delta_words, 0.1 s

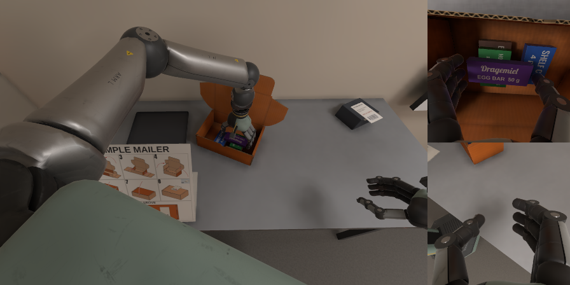R 442 511 182, -46 67 58, 79 0 62, 44, tips 0 -31 145, 23 30 147, 0 30 146, -23 30 146. L 98 634 479, 2 100 0, -90 1 43, 107, tips 0 63 145, 23 -61 147, 0 -61 147, -23 -61 147. Base. Head 24 54. Camera 690, 0 81 58, 100 0 0

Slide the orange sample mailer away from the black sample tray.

R right 0 open 1t500499500i500501500m500500500r500501500 L right 1 up 36 tipaway 0 open 1t500501500i500500500m500500500r500500500 E499500
